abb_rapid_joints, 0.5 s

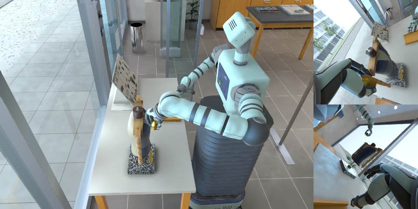R joints -16 59 -26 115 -29 21 53, 314 -215 121, 41 49 -77, 49 59 64, 64, tips 13 1 105, 20 78 105, 5 78 105. L joints 94 95 -77 103 -80 69 142, 471 310 451, 1 0 -100, -69 72 0, 20, tips 13 -17 105, 21 -50 106, 6 -51 106. Torso joints 306. Base. Camera 492 1003 1142, -4 -77 -64, -100 6 -1
T_ROB_R: MoveAbsJ [-15.6,58.7,-25.8,115.2,-28.7,21.5,52.9], vmax, fine, tool0;
T_ROB_R: g_MoveTo 64.2;
T_ROB_R: Set_thumb [13.0,0.8,104.6];
T_ROB_R: Set_index [20.1,77.6,105.2];
T_ROB_R: Set_middle [5.2,77.6,105.4];
T_ROB_L: MoveAbsJ [94.3,94.5,-77.3,103.3,-79.6,69.5,141.9], vmax, fine, tool0;
T_ROB_L: g_MoveTo 20.2;
T_ROB_L: Set_thumb [13.1,-17.4,104.5];
T_ROB_L: Set_index [20.8,-49.6,105.6];
T_ROB_L: Set_middle [5.7,-50.7,105.5];
Set_torso [306.3];
Set_base [0.0,0.0,0.0];

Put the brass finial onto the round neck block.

T_ROB_R: g_MoveTo 64.5;
T_ROB_R: Set_thumb [13.1,0.7,104.6];
T_ROB_R: Set_index [20.1,77.8,105.2];
T_ROB_R: Set_middle [5.2,78.2,105.4];
T_ROB_L: MoveAbsJ [94.4,94.5,-77.3,103.3,-79.7,69.5,141.9], vmax, fine, tool0;
T_ROB_L: g_MoveTo 5.6;
T_ROB_L: Set_thumb [15.3,-35.2,100.5];
T_ROB_L: Set_index [18.6,-40.4,102.7];
T_ROB_L: Set_middle [5.0,-43.8,102.2];
Set_base [1.1,-2.6,-14.6];
